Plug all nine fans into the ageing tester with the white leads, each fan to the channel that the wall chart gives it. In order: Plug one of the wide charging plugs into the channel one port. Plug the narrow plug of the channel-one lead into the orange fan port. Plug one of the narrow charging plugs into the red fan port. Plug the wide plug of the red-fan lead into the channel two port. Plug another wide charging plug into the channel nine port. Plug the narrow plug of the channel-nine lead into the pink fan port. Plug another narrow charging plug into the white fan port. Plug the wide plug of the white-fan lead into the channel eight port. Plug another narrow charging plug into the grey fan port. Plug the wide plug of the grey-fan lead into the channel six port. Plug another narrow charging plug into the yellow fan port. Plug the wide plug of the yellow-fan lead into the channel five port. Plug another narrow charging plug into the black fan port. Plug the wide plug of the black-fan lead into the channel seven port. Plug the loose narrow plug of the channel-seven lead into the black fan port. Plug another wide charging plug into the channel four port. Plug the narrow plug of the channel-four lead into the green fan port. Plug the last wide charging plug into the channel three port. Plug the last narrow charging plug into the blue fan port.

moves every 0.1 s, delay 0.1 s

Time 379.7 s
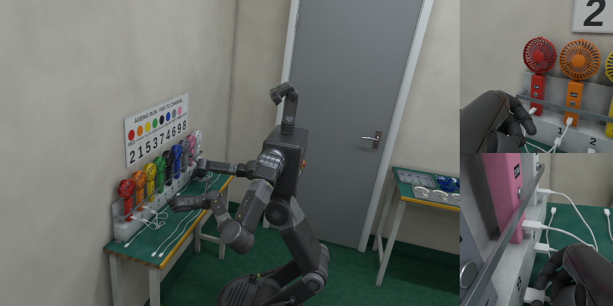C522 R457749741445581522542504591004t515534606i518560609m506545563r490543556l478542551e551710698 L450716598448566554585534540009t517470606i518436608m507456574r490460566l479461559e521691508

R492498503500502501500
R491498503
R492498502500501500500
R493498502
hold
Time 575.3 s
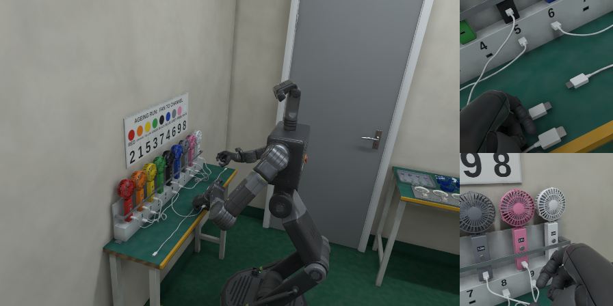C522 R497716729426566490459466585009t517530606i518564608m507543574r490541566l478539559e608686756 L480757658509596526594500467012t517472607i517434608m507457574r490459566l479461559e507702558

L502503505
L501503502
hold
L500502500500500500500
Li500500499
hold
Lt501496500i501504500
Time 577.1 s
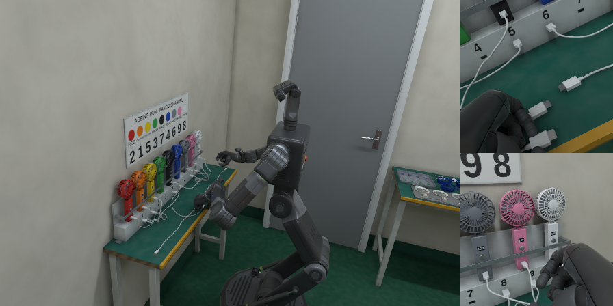C522 R497716729426566490459466585009t517530606i518564608m507543574r490541566l478539559e608686756 L481757660509596526594500467004t518467606i518440608m507457571r490459563l479461557e508703561

L499482499500498500500t500498500i501504499m500500497r500500497l500500498
L500479499501494501500t500498499m500500497r500499497l500499498
L500477499503490501500r500499498e500501503
L501475499503486502500m500499499l500499499e501503505
L500474499503485502500
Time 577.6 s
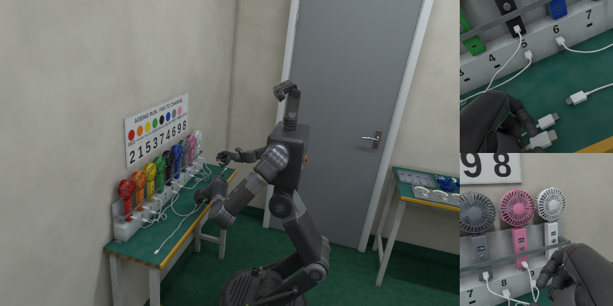C522 R497716729426566490459466585009t517530606i518564608m507543574r490541566l478539559e608686756 L480748660506596528597501474004t518467606i519440608m507456566r490459559l479460553e507702561

L501479500502489501500i500505498
L500487500502493501500t500497498m500500499r499499499
L500494500t500498499i500504498
Li501504498
hold
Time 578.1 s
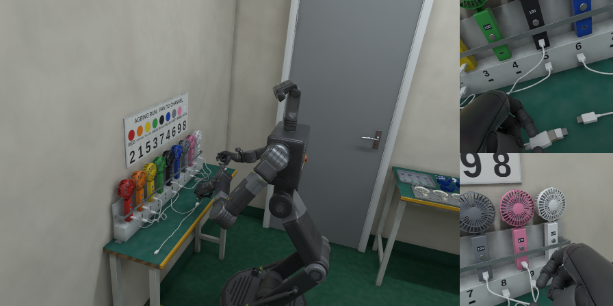C522 R497716729426566490459466585009t517530606i518564608m507543574r490541566l478539559e608686756 L480739661499595532599504491004t518467606i518440608m507456565r490458558l479459553e508704563

Lm500500501
Lr500500501
B500497500
B500491500
B500484500
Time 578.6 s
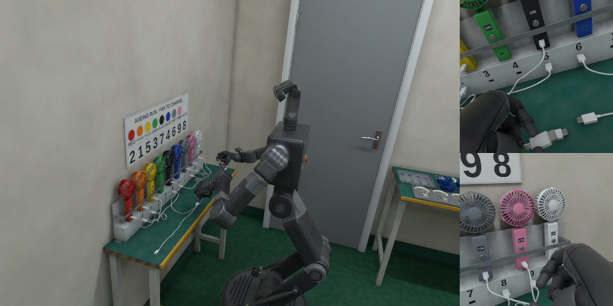C522 R497716729426566491459466585009t517530606i518564608m507543574r490541566l478539559e608686757 L480739661499595532599504491004t518467606i518440608m507456566r490458559l479459553e508704564

B500477500
B500469500
B499462500
B499457500
B499452501
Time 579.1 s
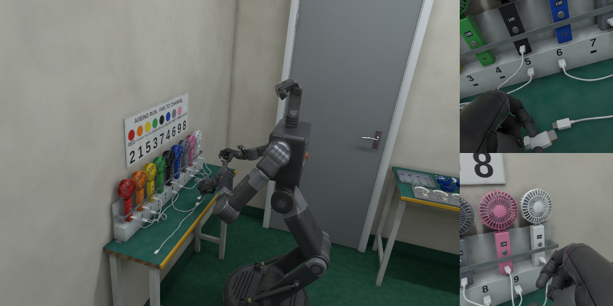C522 R502716742426566491459466585009t517530606i518564608m507543574r490541566l478539559e612686770 L485739674499595532599504490004t518467606i518440608m507456566r490458559l479459553e513704577

B500447501
B500443500
B499441500
B499439500
B499437500
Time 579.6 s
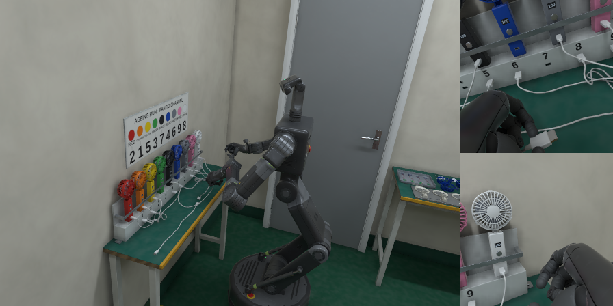C522 R511716770426566490459466585009t517530606i518564608m507543574r490541566l478539559e622686798 L495739702499595532599504491004t518467606i518440608m507456566r490458559l479459553e522704605

B499437500
B499438501
B500440501
B500444500
B499447500
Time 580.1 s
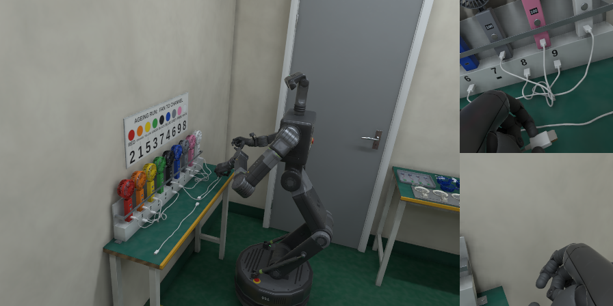C522 R523716803426566490459466585009t517530606i518564608m507543574r490541566l478539559e633686830 L506739734499595532599505491004t518467606i518440608m507456566r490458559l479459553e534704637

B499452500
B500457500
B500462500
B500469501
B500475501
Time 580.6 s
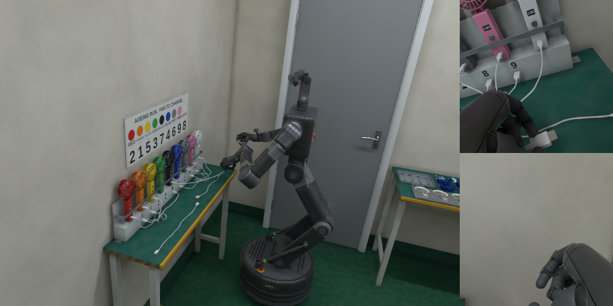C522 R531716826426566490459466585009t517530606i518564608m507543574r490541566l478539559e641686854 L514739758499595532599504491004t518467606i518440608m507456566r490458559l479459553e542704660

B500483500
Lt502499499i501505497 B499491499
Lt502498499m500500499r500500499
L501499499t502497499i501507496m500500498l500499499
Lt501498499i501506497r500499498
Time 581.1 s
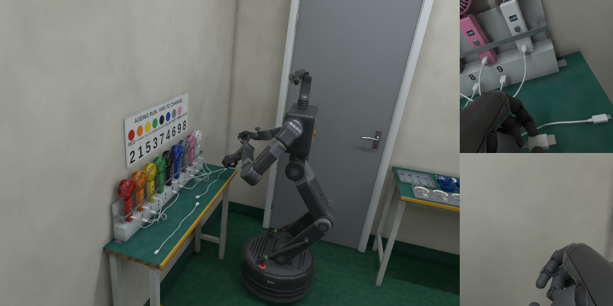C522 R534716834426566490458466584009t517530606i518564608m507543574r490541566l478539559e644686861 L517739765499595532599504491004t518467606i518440608m507456566r490458559l479459553e545704668

Lt500499500i500504498
Lm500500501r500500501
Ll501501501
Lt500498499
hold
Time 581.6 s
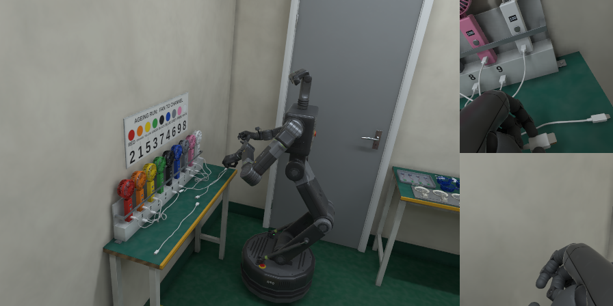C522 R534716834426566490459466585009t517530606i518564608m507543574r490541566l478539559e644686861 L517739765499595532599504491005t518468607i518440608m507456565r490458558l478459552e545704668

hold
L498500496501498500500
L497501491501495501500
L495503483502490501500
L493505476503486502500
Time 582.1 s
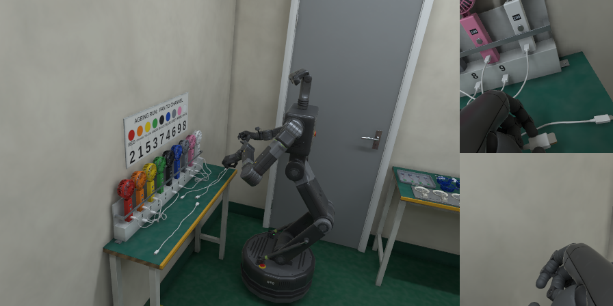C522 R534716834426566490459466584009t517530606i518564608m507543574r490541566l478539559e644686861 L516739764497594533600505494005t518468607i518440608m507456565r490458559l479459553e546704667

L490506471504483502500
L490507469504482502500e513504485
L489507469504481502500e512503486
L489507469504481503500e513503488
L489507469504481503500e514503489
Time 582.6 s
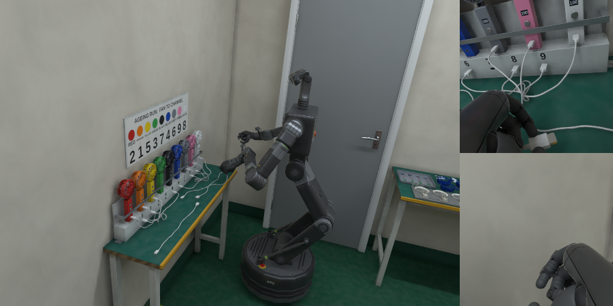C522 R534716834426566490459466584009t517530606i518564608m507543574r490541566l478539559e644686861 L511743749483592536596508526005t518468607i518440608m507456565r490458559l479459553e553707659

L489507470504481502500e513504491
L488507471504481502500e511504494
L486506473504481503500e509504496
L484505476503481503500
L481504479503481502500
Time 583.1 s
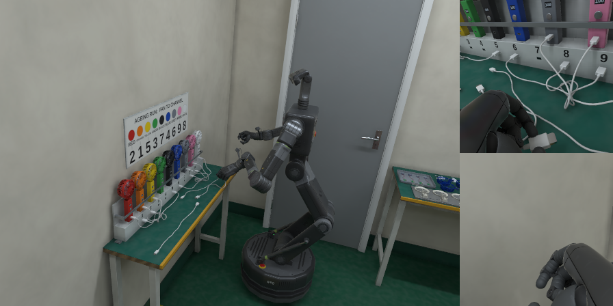C522 R534716834426566490459466584009t517530606i518564608m507543574r490541566l478539559e644686861 L505746735468588535584509554005t518468607i518440608m507456565r490458559l479459553e558708655

L472504480504481502500
L463503480504481502500
L455502484504482503500e488500516
L450500488504482503500i501504498e483499523
L450500492504482502500t500496498i501505498r500500499e482499528
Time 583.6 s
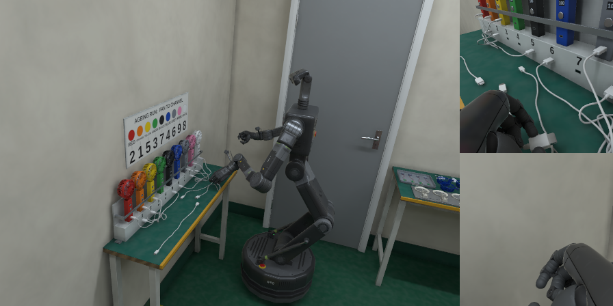C522 R534716834426566490459466584009t517530606i518564608m507543574r490541566l478539559e644686861 L489748725454585528562507578005t518468607i518440608m507456565r490458559l479459553e557710660

L453501493503482502500m500500499l500499499e482498531
L459502494503485502500t500495497i501506497m500500498r500499498
L465503494502489502500t500494497l500499499
L470505495502491501500i502507496m500499499r500499498l500500499
L472507495502491501500t500493497i502508497m500499499
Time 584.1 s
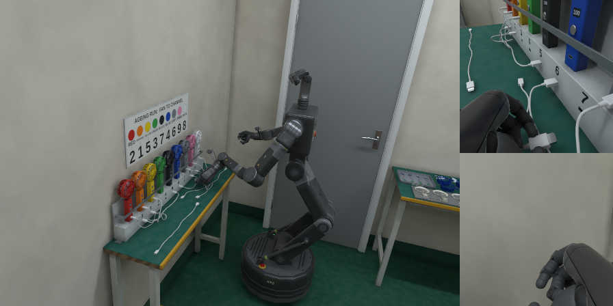C522 R534716834426566490459466584009t517530606i518564608m507543574r490541566l478539559e644686861 L466749722445581519538504592004t518467606i518440608m507456564r490457557l478458552e549709673

L476506496501493501500
L482505497501495501500
L490502498
L497500499t500495498i500506497
Lt500496499i500505498m500500501
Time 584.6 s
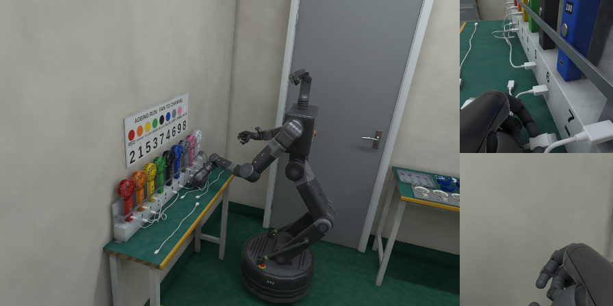C522 R534716834426566490459466585009t517530606i518564608m507543574r490541566l478539559e644686861 L455752720442580515528502596005t518467607i519441609m507455563r490457556l478459551e545707682

Lm500501502r500501501l501500501
Lt499496498r500501502
L498499500500498500500m500501502l501501502
L495497500499496500500t499497498i500504498m500500502r500501502
L493496501499496500500m500500502l500501502
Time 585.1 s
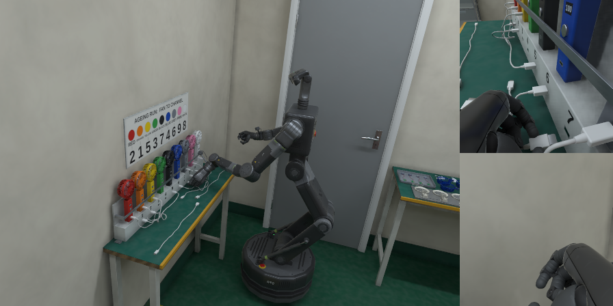C522 R534716834426566490459466584009t517530606i518564608m507543574r490541566l478539559e644686861 L455752720442580514527503596004t518468607i519441609m507456565r490458558l479459552e544706682

L494497501499497500500m500500502r500500502
L495498501t500497499
L498499500500499500500
hold
hold
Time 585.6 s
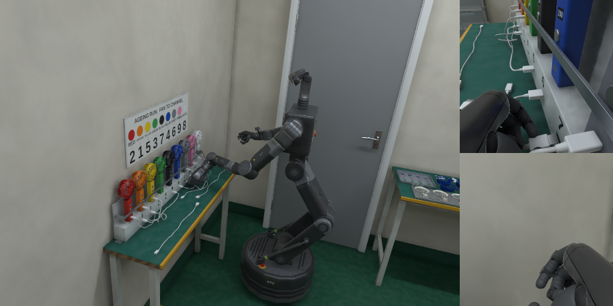C522 R534716834426566490459466584009t517530606i518564608m507543574r490541566l478539559e644686861 L452751721442580510523504597004t517468607i518441609m507456567r490458560l478460554e542705686

L500498499500499500500
L499498499500498500500
L499498498500498500500
L499499498500498500500
hold
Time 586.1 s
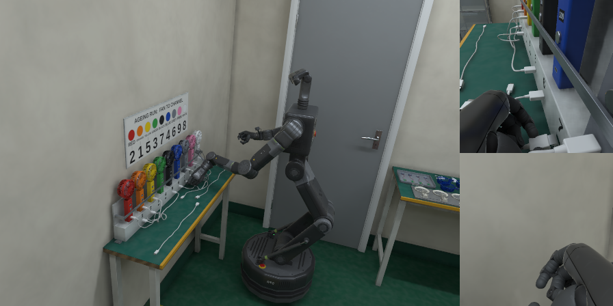C522 R534716834426566490459466584009t517530606i518564608m507543574r490541566l478539559e644686861 L452750720441580509520504598004t517468607i518441609m507456567r490458560l478460554e542705687

hold
L500499499
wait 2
L499499500
L498499500
L498499500
L498499499
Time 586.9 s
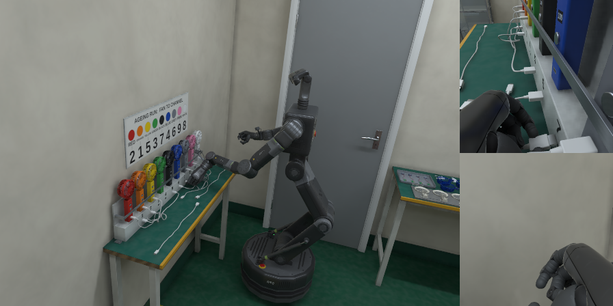C522 R534716834426566490459466584009t517530606i518564608m507543574r490541566l478539559e644686861 L451750720441580508520504598004t517468607i518441609m507456567r490458560l478460554e542704688

L499498499
L499496499
L499495499
L499495499t501496498
L499497499i501505497r500500499
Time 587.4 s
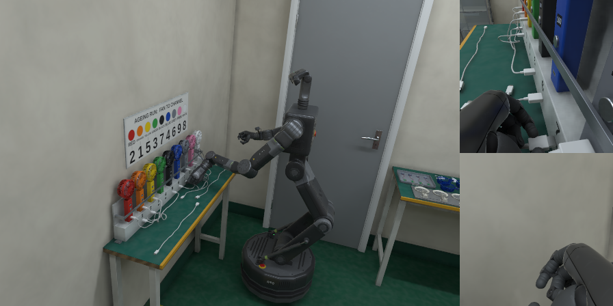C522 R534716834426566490459466584009t517530606i518564608m507543574r490541566l478539559e644686861 L451749720441580508520504598004t517468607i518441609m507456567r490458560l478460554e541704688

Li501506497m500500499l500499499
Lt501495498m500500498r500500498
Ll500499499
Lm500500498
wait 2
Lt501490496i502510495m500500501
L499500500t502484491i503516490
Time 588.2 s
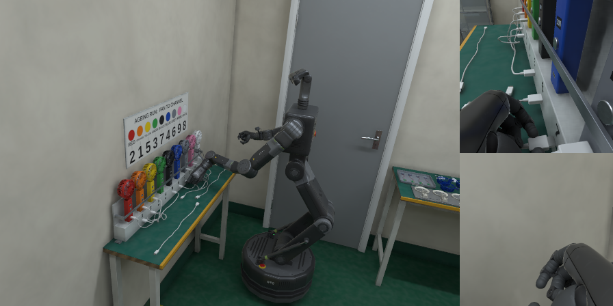C522 R534716834426566490459466584009t517530606i518564608m507543574r490541566l478539559e644686861 L451749720441580508520504598004t517468607i518441609m507456565r490458558l478459553e541704688

L498499500502499500500t503479488i505520487m500499500l501500499
L497499501503498499500m500499498r499499498
L495499501504497499500t503479488l500500498e494495503
L495499502504497499500i505520486e494494504
L493498502504498499500m500500499
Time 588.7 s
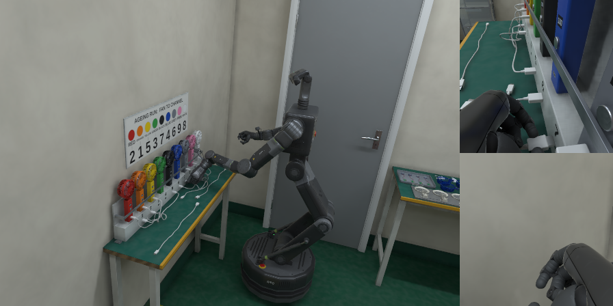C522 R534716834426566490459466584009t517530606i518564608m507543574r490541566l478539559e644686861 L451749721442581509517501599004t516467607i518441609m507455564r490457557l478459552e541703689

L493498502504498498500
L493498502503499499500
hold
hold
L497498500t505483491i504518489r500499499l500499500
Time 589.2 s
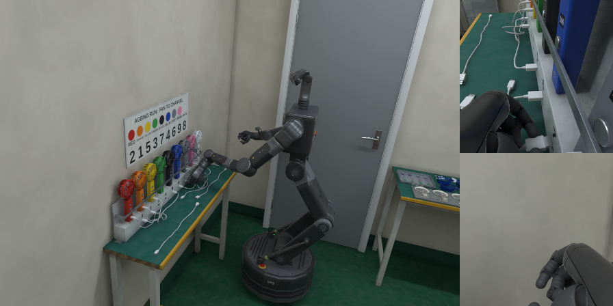C522 R534716834426566490459466584009t517530606i518564608m507543574r490541566l478539559e644686861 L450749721443581511514496599004t514467606i518441609m507455563r489457556l478459551e540702690

L500498499t505485493i503515491
L503499498t505487494i503514492
L506499498t504489495i502512493
L508499497t503490495
L508499496t502493497i500508496
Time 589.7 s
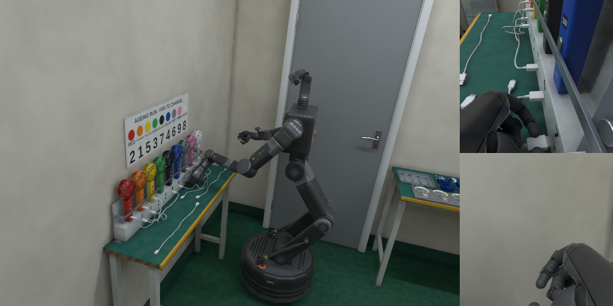C522 R534716834426566490459466585009t517530606i518564608m507543574r490541566l478539559e644686861 L451749721442581512515496599004t516467607i520441609m507455563r490456556l478458551e541703688

L506500497t502495498i501506497
Lm500500501r500501501l501501501
hold
Lt501496498m500501502r500501502
Li500505497l501500501
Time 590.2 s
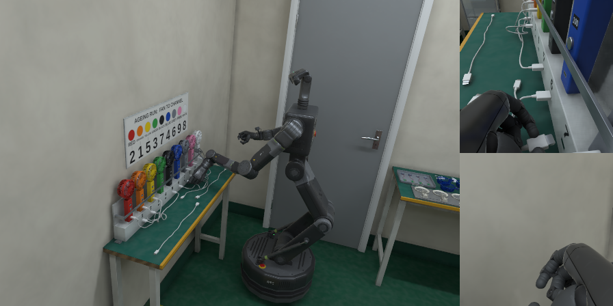C522 R534716834426566490459466584009t517530606i518564608m507543574r490541566l478539559e644686861 L454749720443581512514496599004t517468607i519441609m507455564r490457557l478459552e542705686

hold
L499500500499502500500m500500502r500500501l501501502
L498500500498505501500t500497498i501504498r500501502
L497501500496508502500m500500502
L498502500496509502500l500500501
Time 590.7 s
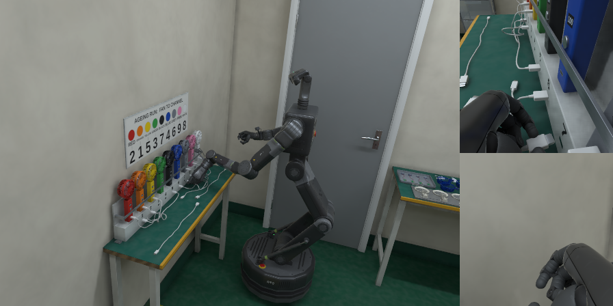C522 R534716834426566490459466584009t517530606i518564608m507543574r490541566l478539559e644686861 L453749720442581513519498598004t517468607i518441609m507456566r490458559l479460554e542704686

L498502500496509502500
L498501501497507501500
L498500501498504501500
L498500500499502500500
hold
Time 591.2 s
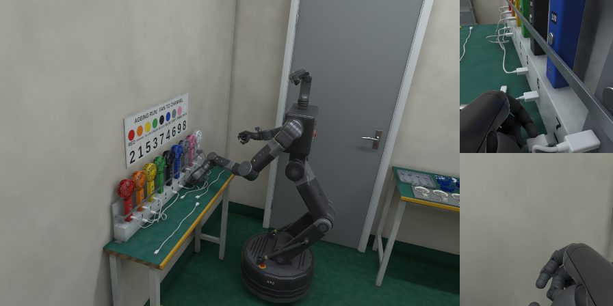C522 R534716834426566490459466584009t517530606i518564608m507543574r490541566l478539559e644686861 L452750721442580515530504595004t517467607i518441609m507456567r490459560l478460554e543705683

L499499499
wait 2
L500499500
L499499500
L498499501
hold
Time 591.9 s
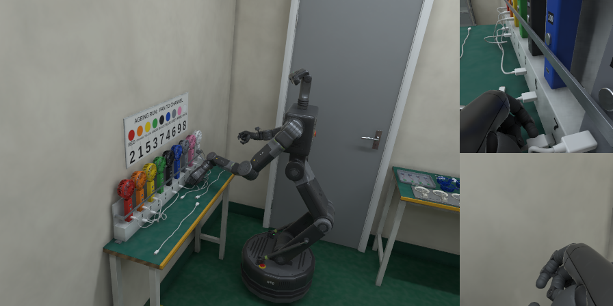C522 R534716834426566490459466584009t517530606i518564608m507543574r490541566l478539559e644686861 L451750721443580515530504595004t517467607i518441609m507456567r490459560l478460554e542705683

L499499500
L499498499
hold
L499497500
L500498500
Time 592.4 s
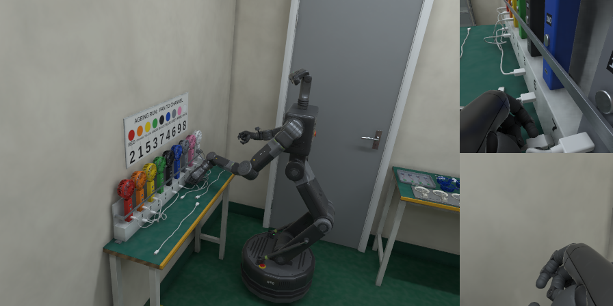C522 R534716834426566490459466584009t517530606i518564608m507543574r490541566l478539559e644686861 L451749721443580515530504595004t517467607i518441609m507456567r490459560l478460554e542704684

hold
L500500499
hold
hold
Lt501494498i501507497m500500501
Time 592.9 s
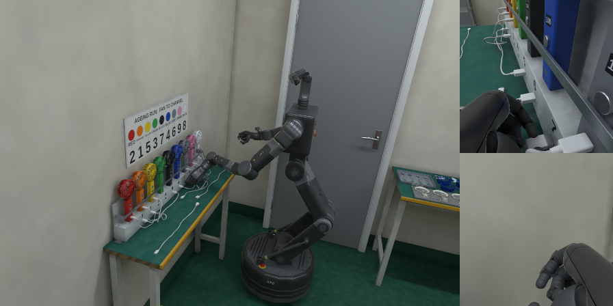C522 R534716834426566490459466584009t517530606i518564608m507543574r490541566l478539559e644686861 L451749721443580515530504595004t517467607i518441609m507456567r490459560l478460554e542704684

Lt501491496i501510495m500500499r500500499
L498500500501499500500t501490495i502511494m500500498r500499498l500499498
L497500500502498500500m500500497r500499497
L496499501503498499500t502488494i503512493m500500497l500499498
L495499501503498499500t503487493i503514492m500499498r500499498
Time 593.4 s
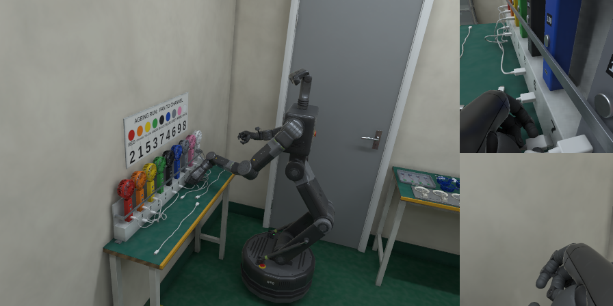C522 R534716834426566490459466584009t517530606i518564608m507543574r490541566l478539559e644686861 L450749721442580515529503596004t516467606i518441609m507456565r490458558l478459552e542704684

L494499502503498499500t503485492i502516490m500499498l500499499
L494498502503499500500t504483491i501517489
L495499502502499500500t504482490i501519487
Lt505480489i503521486
hold
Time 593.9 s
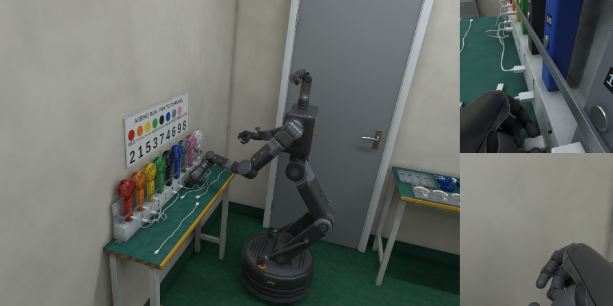C522 R534716834426566490459466584009t517530606i518564608m507543574r490541566l478539559e644686861 L449749722443580517526498596004t514467606i518440609m507455563r490457556l478458551e541704685

hold
L495499501
L494499502501499499500
L493498502501498499500
L492498503501497500500
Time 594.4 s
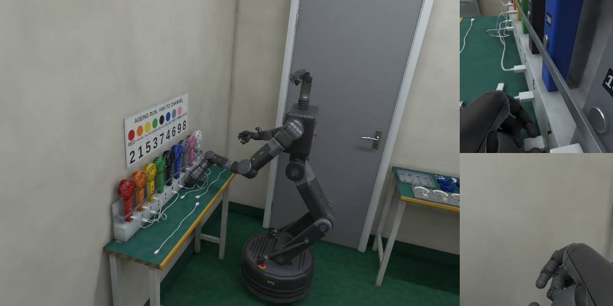C522 R534716834426566490459466584009t517530606i518564608m507543574r490541566l478539559e644686861 L449749722443581517525498597004t514466606i518440609m507455563r490457556l478458551e541703686

L491498504
L490498504501498500500
hold
hold
hold
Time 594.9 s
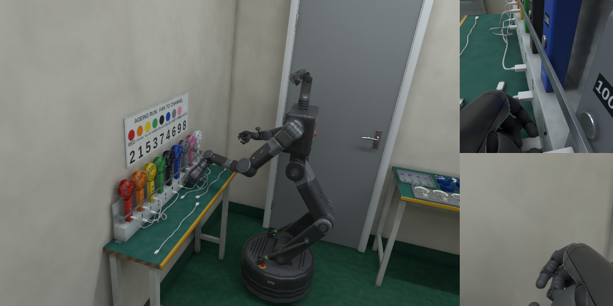C522 R534716834426566490459466584009t517530606i518564608m507543574r490541566l478539559e644686861 L448749722443581516522497597004t513466606i518440609m507455563r490457556l478458551e540702689

hold
hold
L493498502501500500500
L492499502
L493499502501500500500
hold
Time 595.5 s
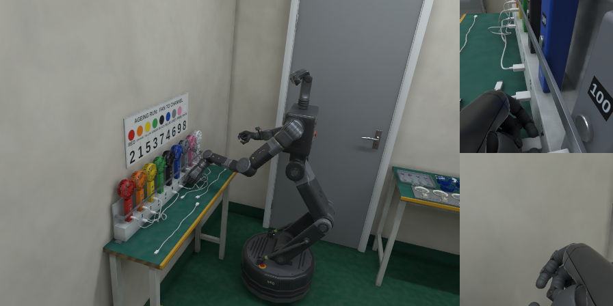C522 R534716834426566490459466584009t517530606i518564608m507543574r490541566l478539559e644686861 L447749723443580516522496597004t513466606i518440609m507455563r490457556l478458551e539702689

hold
L496499501500503500500t507482490i504519487m500500501l501501500
L498499500500506500500t506491496i502510493m500501505r500502503l501502502
L499499500t505501500i500499497m499499507r500502507l501502506
L499499500t504505502i499495499m499501509r500502508l501502507
L501500499499501500500t503506502i499494499m500501507
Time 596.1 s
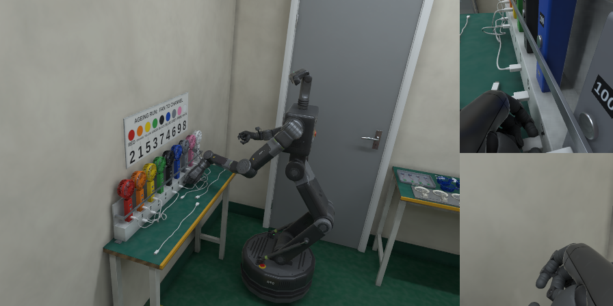C522 R534716834426566490459466584009t517530606i518564608m507543574r490541566l478539559e644686861 L447749723444580520527496596004t515467606i518440608m506455567r490459560l478460554e540703686

L505501498498502500500r500501503
L507502497497502501500t502504500i500499500r500500502l500500501
L508503497497502501500l500500501e502502493
Lt500499499
L502500499
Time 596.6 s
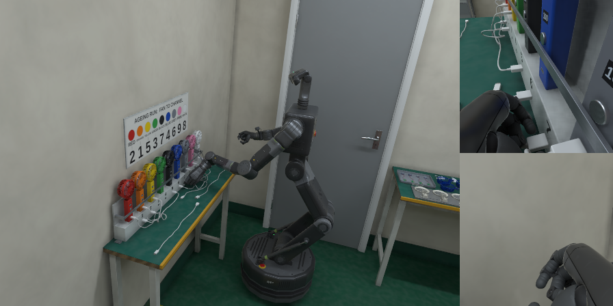C522 R534716834426566490459466585009t517530606i518564608m507543574r490541566l478539559e644686861 L450750722443580518530499595013t518473607i517434608m506457574r490460566l479461559e541704684

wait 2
Lm499500501
L501500499500500501500t499495500i500505500
L501501499501501503500
L501501499501501504500t500496500i501505500
Li501505500
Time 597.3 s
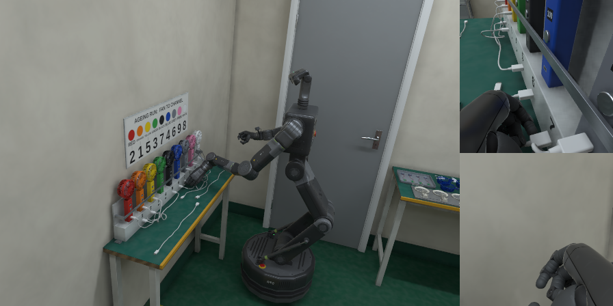C522 R534716834426566490459466584009t517530606i518564608m507543574r490541566l478539559e644686861 L450750722442579519531500595005t517468607i518438608m506457574r490460566l479461560e542704683

Lt501500498i501504498m501500500
Lt501491495i502511494m501500497r500500498l500500498
L500500500500500499500t502483491i504518489r500500497
L500498500499499497500t502481489i504518488m500500497r500500497l501500497
L499498500500498496500i504519488m500500497r500500497
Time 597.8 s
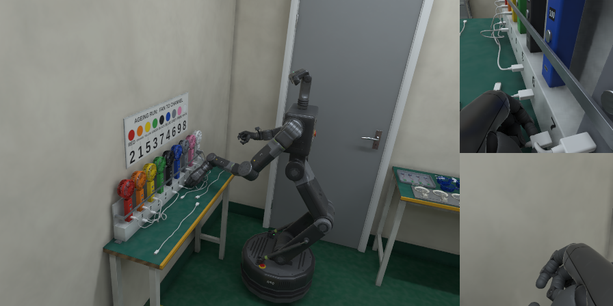C522 R534716834426566490459466584009t517530606i518564608m507543574r490541566l478539559e644686861 L450750722441579519531500595003t518467606i518441608m507457572r490460564l479461558e542705683

L498498500501498497500t502481489m500500497r500500497l501499497
L496498501502498499500m500500497r500500497
L495498501502498500500m500500497r500500497l500500498
L494498502502498500500t503481489m500500497r500499497l500500498
L493498502503498500500
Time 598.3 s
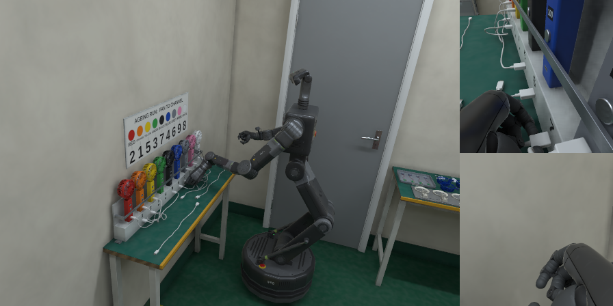C522 R534716834426566490459466584009t517530606i518564608m507543574r490541566l478539559e644686861 L450750722444581518527497596002t516466606i518441608m507457567r490460560l479460554e541704685

L493498502502498500500m500500497r500499498l500499498
L493498502501499500500
hold
Lm500499499r499499499l500499499
hold
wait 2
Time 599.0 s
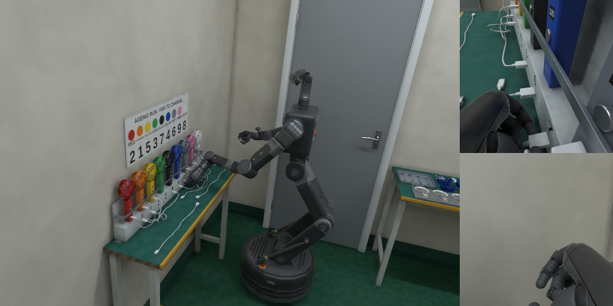C522 R534716834426566490459466584009t517530606i518564608m507543574r490541566l478539559e644686861 L450750722444581518525495597002t515466605i518441608m507456563r490458557l478458551e541703686

L493498502
L495498501500502501500
L499498500499503501500
L502499499498504501500
L503499498497504501500
L502499499
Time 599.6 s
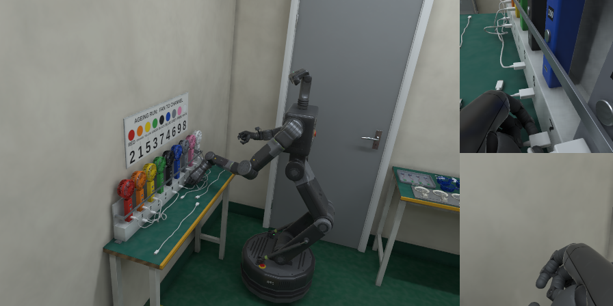C522 R534716834426566490459466585009t517530606i518564608m507543574r490541566l478539559e644686861 L450750722444580519528497596002t517466606i518441608m507456563r490458556l478458551e542704685

L500499500
hold
hold
hold
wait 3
L501498500
